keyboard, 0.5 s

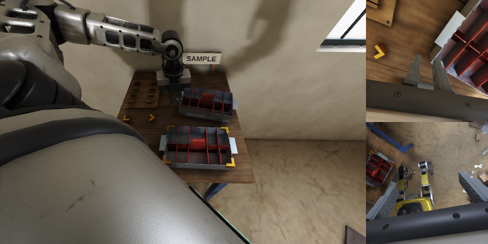R 354 5 7, 0 100 0, 74 0 -67, 110. L -30 385 393, 1 100 0, 99 -1 14, 22. Base. Head 42 54. Camera 464, 0 81 59, 100 0 0

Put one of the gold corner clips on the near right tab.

L> a90 f8 s28 q32
